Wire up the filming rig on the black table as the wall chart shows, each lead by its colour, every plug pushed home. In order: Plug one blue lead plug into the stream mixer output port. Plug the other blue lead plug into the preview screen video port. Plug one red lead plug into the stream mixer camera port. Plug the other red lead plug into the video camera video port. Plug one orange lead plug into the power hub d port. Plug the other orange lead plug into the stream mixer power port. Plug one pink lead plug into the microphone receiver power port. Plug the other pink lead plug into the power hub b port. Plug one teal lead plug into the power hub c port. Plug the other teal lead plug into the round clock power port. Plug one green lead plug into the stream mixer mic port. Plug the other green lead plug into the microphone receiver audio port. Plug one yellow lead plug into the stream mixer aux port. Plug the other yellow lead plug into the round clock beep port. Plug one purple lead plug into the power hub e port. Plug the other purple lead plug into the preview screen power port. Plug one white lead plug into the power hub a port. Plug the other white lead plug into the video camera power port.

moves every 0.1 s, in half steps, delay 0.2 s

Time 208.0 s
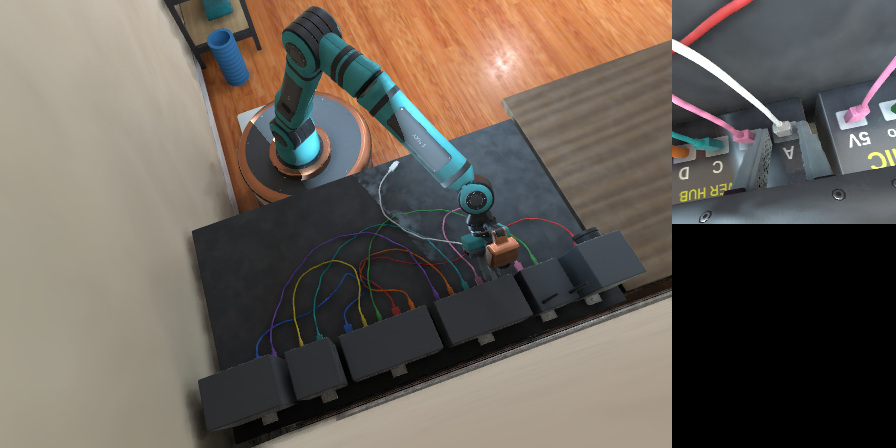C565 R572770325525565428595500532028

R494476513
R488458521498500499500
R480442533498496499500
R469442542498488499500
R448450558500478500500
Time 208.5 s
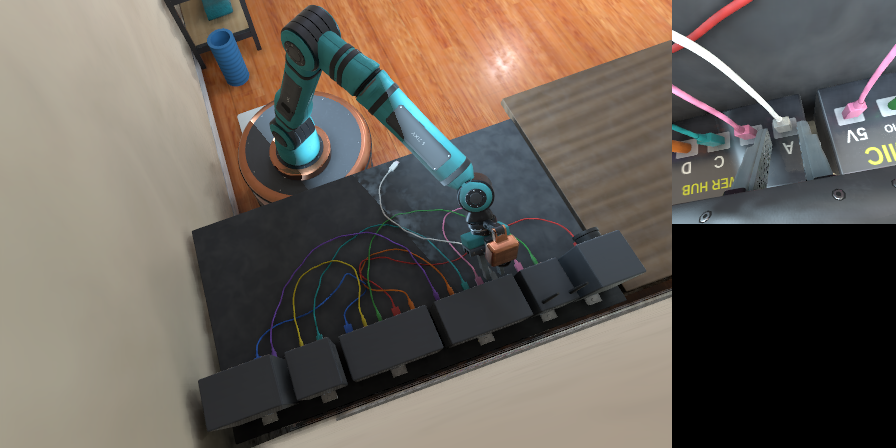C565 R571766327525564428595500532028

R427462576500468500500
R414476590500462500500
R410488595500460500500
R415496591500462500500
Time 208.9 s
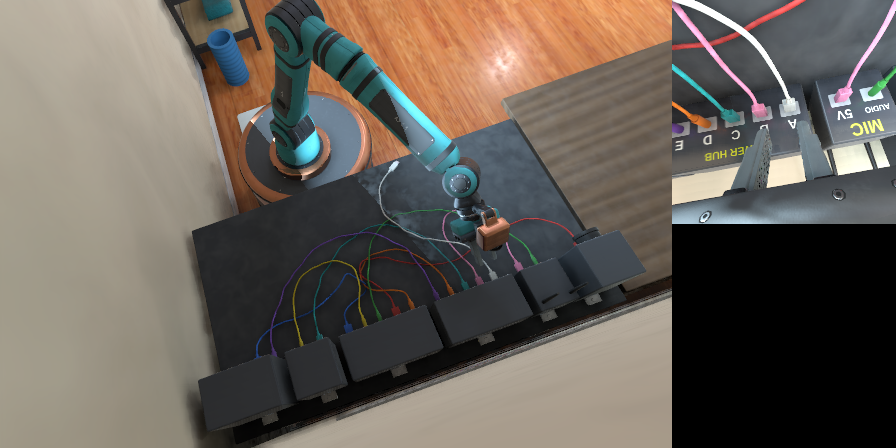C565 R562759336534564431590500544028

R423498584500466500500
R427498578500468500500
R430496575500468500500
R430496574502468501500
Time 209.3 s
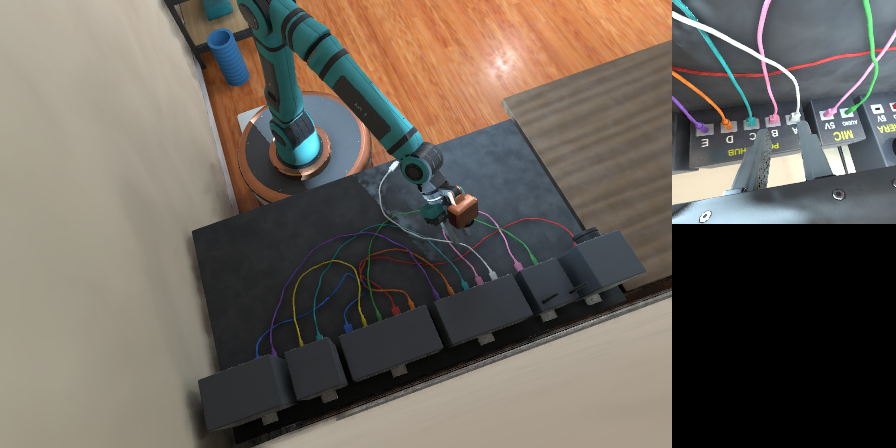C565 R548758351548564440578500562028

R428494578503468500500
R426494582503466500500
R420490587500464500500
R413488593500462500500
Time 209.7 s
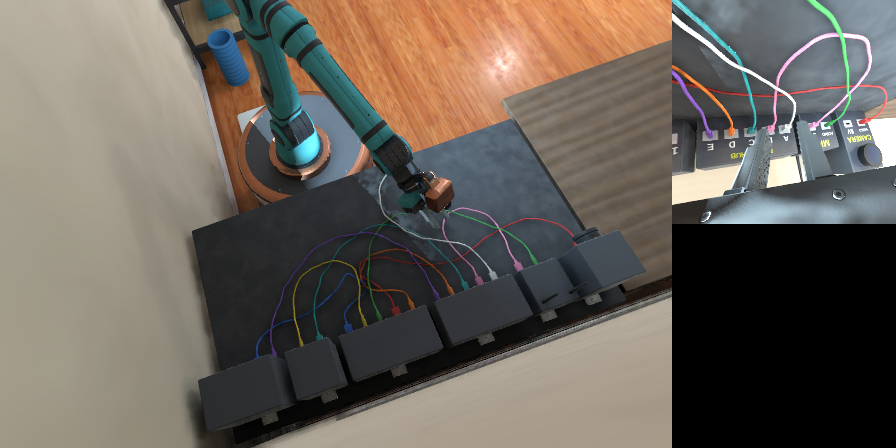C565 R537758363557564450566500575028

R409484598500460500500
R406482601500458500500
R407482601500458500500
R406482602500458500500
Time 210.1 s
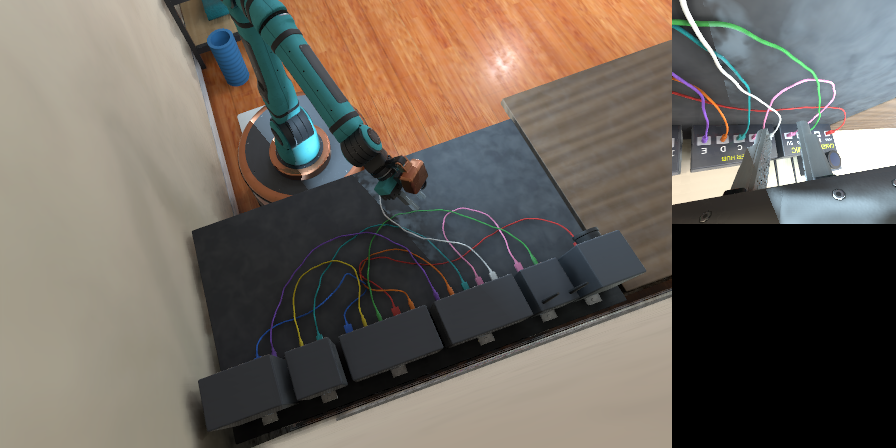C565 R521756381568564465546500589028

R404482601503458501500
R403482602503458501500
R406484597502460501500
R413486591500462502500
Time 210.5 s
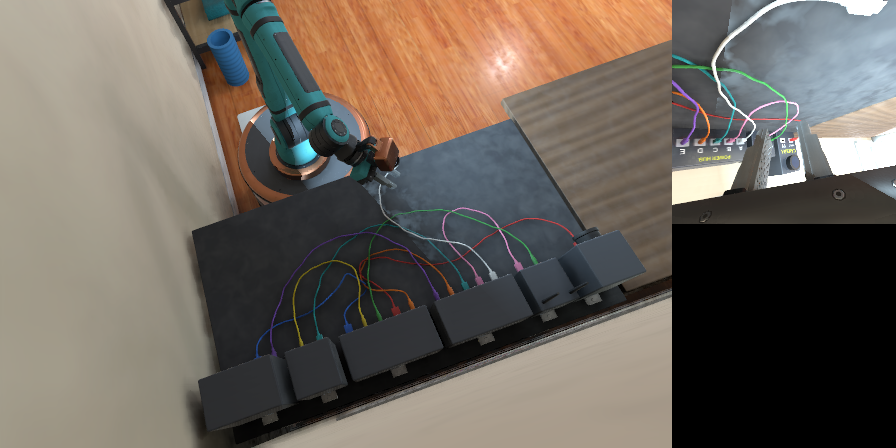C565 R507754395574564479526500596028

R428488576500468502500
R447492557500476502500
R467494537502486502500
R483496519502492502500
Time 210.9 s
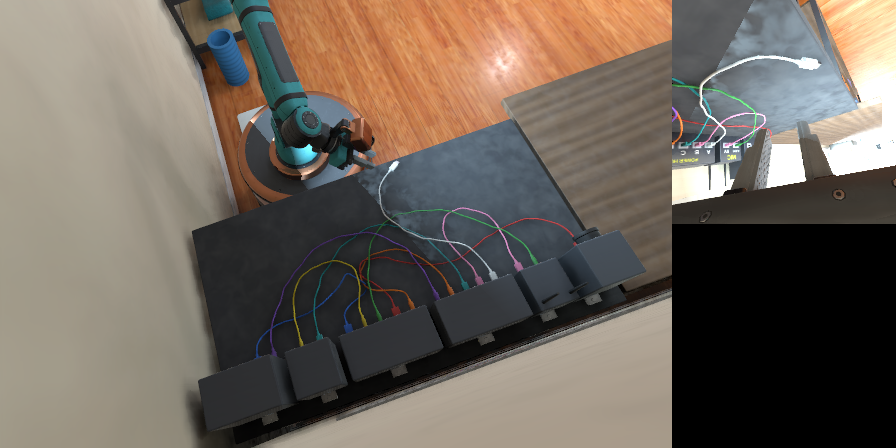C565 R493751409577564495506501600028

hold
hold
hold
hold
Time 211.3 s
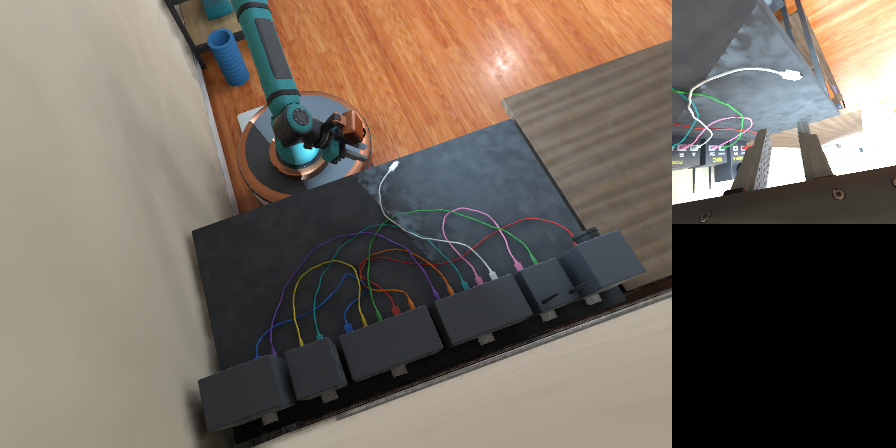C565 R490751413577564499501500600028

hold
R500500500
hold
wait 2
R512506504500492500500
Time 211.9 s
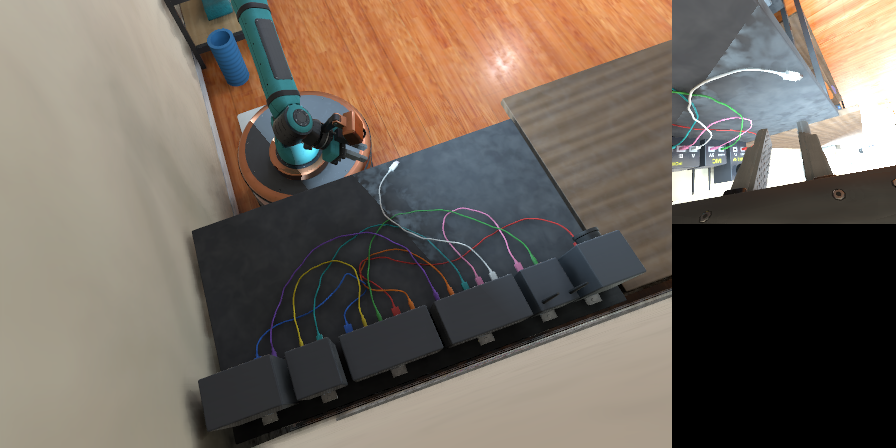C565 R490751412577564499501500600028

R526516506500484500500
R544528508500470500500
R556536511500462500500
R559542514500454500500
